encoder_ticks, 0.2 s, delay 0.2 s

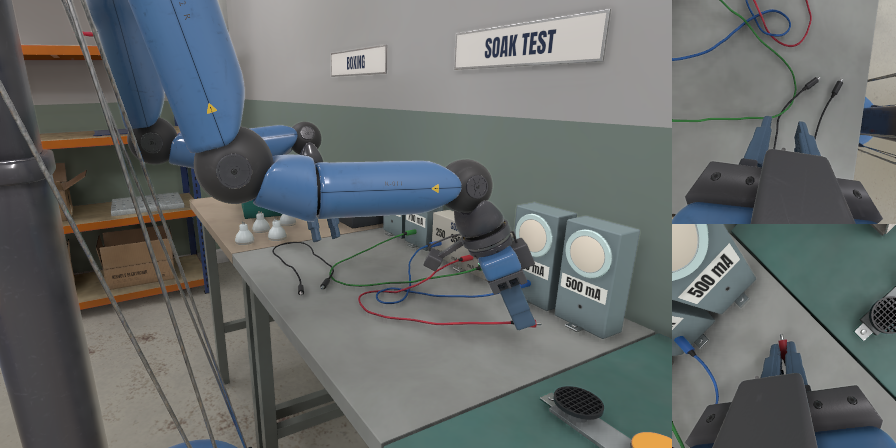R joints 16 7 81 -10 -64 22, 539 -379 50, 35 -25 -90, -58 -82 1, 10. L joints -10 -1 96 26 -90 -81, 420 54 78, -1 -45 -89, -100 3 0, 35. Torso joints 770. Base. Camera 11 -802 392, 43 85 -29, 89 -46 -2
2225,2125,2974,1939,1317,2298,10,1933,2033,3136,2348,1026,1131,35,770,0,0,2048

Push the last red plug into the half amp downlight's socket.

2263,2187,2894,2055,1356,2032,0,1864,2074,3066,2346,993,1004,35,770,0,0,2048
